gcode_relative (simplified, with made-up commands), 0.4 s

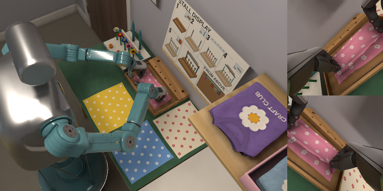R 589 -92 44, -6 0 -100, 100 0 -6, 0, tips 14 43 125, 22 48 125, 6 50 125. L 586 94 44, -7 0 -100, -100 -1 7, 0, tips 13 -49 124, 22 -47 125, 4 -49 126. Base. Camera 101 -702 1399, 28 43 -86, 85 -52 2

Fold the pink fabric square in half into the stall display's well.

T1 G91 G1 X4.3 Y0.2 Z3.7 A0.1 B12.1 C0.5 S0.0
T2 G91 G1 X4.6 Y-0.4 Z3.7 A0.2 B11.7 C0.0 S0.0
